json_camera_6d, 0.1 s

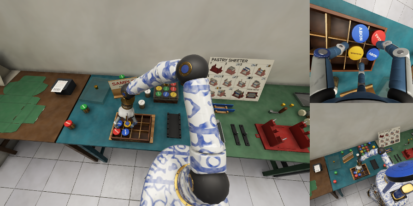R -179 123 782, -22 72 66, -93 -37 10, 73, tips 0 -43 147, 42 24 147, -37 22 146. Base. Camera 795, 0 -58 -81
{"arm": {"position": [-0.179, 0.123, 0.782], "rotation": [-0.313, 0.590, -0.744, -0.925, -0.367, 0.098], "gripper": 0.073, "thumb": [0.000, -0.043, 0.147], "index": [0.042, 0.024, 0.147], "middle": [-0.037, 0.022, 0.146]}, "base": [0.000, 0.000, 0.000]}

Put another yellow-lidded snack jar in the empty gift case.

{"arm": {"position": [-0.156, 0.106, 0.776], "rotation": [-0.329, 0.585, -0.741, -0.919, -0.380, 0.107], "gripper": 0.071, "thumb": [0.000, -0.044, 0.147], "index": [0.038, 0.022, 0.147], "middle": [-0.038, 0.023, 0.146]}, "base": [0.000, 0.000, 0.000]}
